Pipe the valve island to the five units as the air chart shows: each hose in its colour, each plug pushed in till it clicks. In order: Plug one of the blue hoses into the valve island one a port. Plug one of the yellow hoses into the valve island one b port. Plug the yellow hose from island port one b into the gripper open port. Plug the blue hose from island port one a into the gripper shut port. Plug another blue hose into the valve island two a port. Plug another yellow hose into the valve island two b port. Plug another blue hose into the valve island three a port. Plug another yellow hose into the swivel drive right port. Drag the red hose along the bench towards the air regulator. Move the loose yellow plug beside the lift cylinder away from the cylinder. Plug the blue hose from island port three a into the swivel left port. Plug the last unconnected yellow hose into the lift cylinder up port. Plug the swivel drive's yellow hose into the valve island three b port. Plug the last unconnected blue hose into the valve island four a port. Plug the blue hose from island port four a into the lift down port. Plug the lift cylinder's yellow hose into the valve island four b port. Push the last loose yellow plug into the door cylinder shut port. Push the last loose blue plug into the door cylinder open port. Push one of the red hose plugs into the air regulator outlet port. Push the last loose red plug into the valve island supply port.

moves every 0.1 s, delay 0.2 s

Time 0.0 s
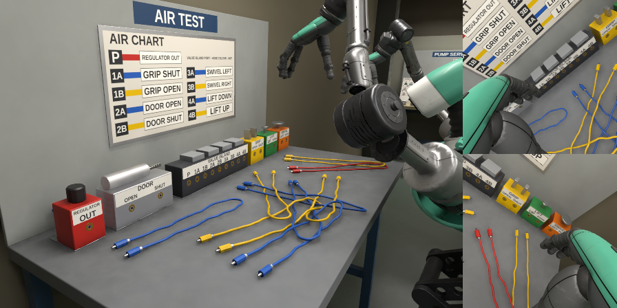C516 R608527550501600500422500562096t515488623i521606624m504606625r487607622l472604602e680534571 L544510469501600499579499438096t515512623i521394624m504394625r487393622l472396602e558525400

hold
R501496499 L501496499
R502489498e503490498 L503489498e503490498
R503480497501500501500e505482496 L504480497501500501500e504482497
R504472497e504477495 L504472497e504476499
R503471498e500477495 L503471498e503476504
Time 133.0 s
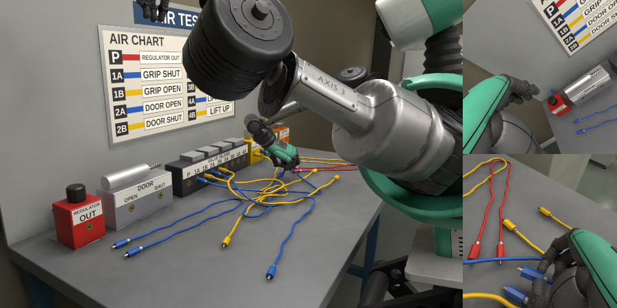C516 R545593533511591540597500475001t517534607i519556610m507544563r490541557l479541552e589519515 L474481411501600499584499445096t515512623i521394624m504394625r487393622l472396602e498496344

R494491496501493504500e505489500
R490489494501488506500e506486500
R488487493501485508500e509488502
R487490493501484509500e510491503
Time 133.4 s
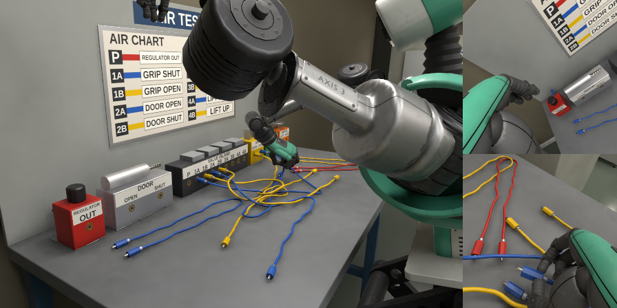C516 R543591533504591541598504482002t517534607i519556610m507545563r490543556l478542551e590516515 L474481411501600499584499445096t515512623i521394624m504394625r487393622l472396602e498496344

R486493493500483509500t502513493i503485490e510492503
R485497494499483509500t502512493i503486491
R486498494499483509500t502513493i503485490
R486498494499484509500t501512493i503486491
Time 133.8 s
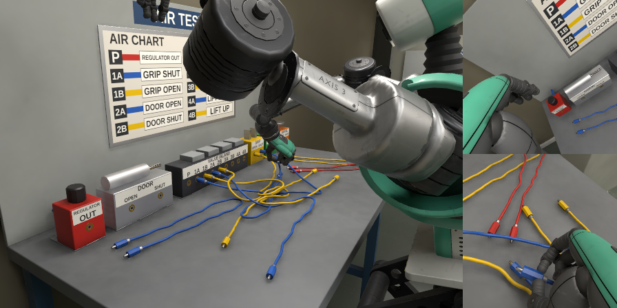C516 R537587530485590541599515503002t517534607i519556610m507545563r490543556l478542551e594512516 L474481411501600499584499445096t515512623i521394624m504394625r487393622l472396602e498496344

R486498493498484509500t501513492i503485490
R486499494497483508500t501513493
R486499494497483508500t501512494i502486491
R485499494497483508500i502486491
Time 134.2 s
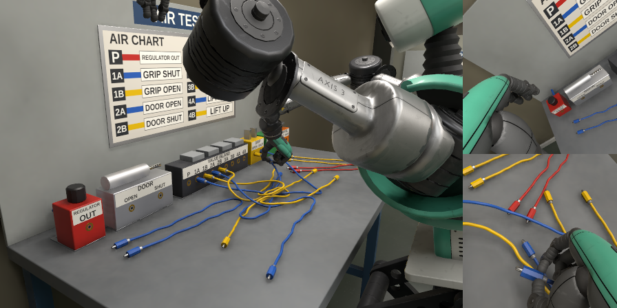C516 R529587527463587532592529528002t518534607i519556610m507545563r490543556l478542551e599511517 L474481411501600499584499445096t515512623i521394624m504394625r487393622l472396602e498497344

R485499495496483508500
R485499495495483508500
R486499495495484508500t502514492i502485490
R485499495495484507500t502513493
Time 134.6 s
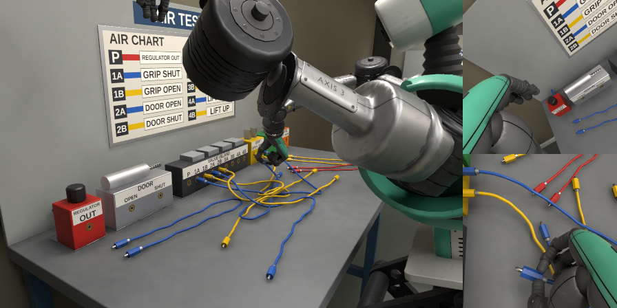C516 R522586524448584516579540547002t517534607i519556610m507545563r490543556l478542551e604511519 L474481411501600499584499445096t515512623i521394624m504394625r487393622l472396602e497497344

R485499495494483507500e511503503
R483500497494483507500t502512493i502486491e508502502
R481501498494484507500t502515491i502484489
R477509503494487505500t503517490i503482487
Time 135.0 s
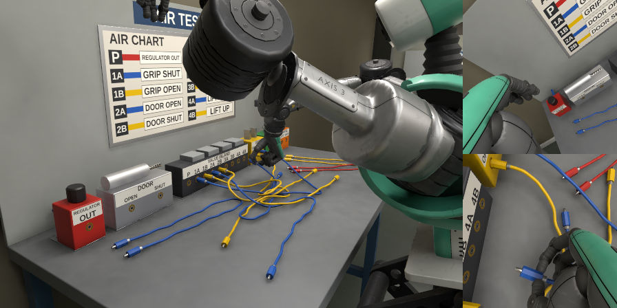C516 R515586521438578496561552560002t517534607i520556610m507545563r490543556l478542551e609513521 L474481411501600499584499445096t515512623i521394624m504394625r487393622l472396602e498496344

R473514510496491503500t503520488i505480485
R476516512498495502500t503522486i505478483
R482512510t504524484i506476481
R491506505t504525483i506475480
